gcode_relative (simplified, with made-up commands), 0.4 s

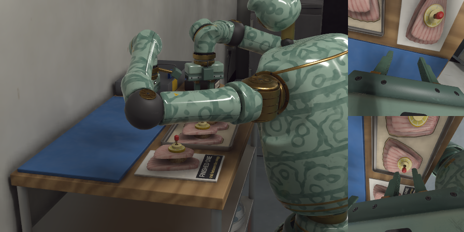R 379 87 129, -1 2 -100, -68 -74 -1, 29. L 449 286 121, 0 0 -100, -31 95 0, 60. Base. Camera -384 1405 601, 52 -79 -32, -84 -55 -1

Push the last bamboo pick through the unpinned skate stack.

T1 G91 G1 X0.1 Y-72.9 Z52.5 A0.0 B0.0 C0.0 S60.2
T2 G91 G1 X0.2 Y69.4 Z42.0
